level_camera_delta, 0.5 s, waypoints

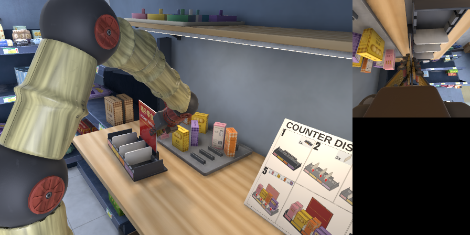R -77 435 872, -39 66 64, -85 0 -52, 3. Base. Camera 565, 1 39 92, 100 -2 0

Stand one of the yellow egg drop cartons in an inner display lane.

R502499497500500500514 B500500500
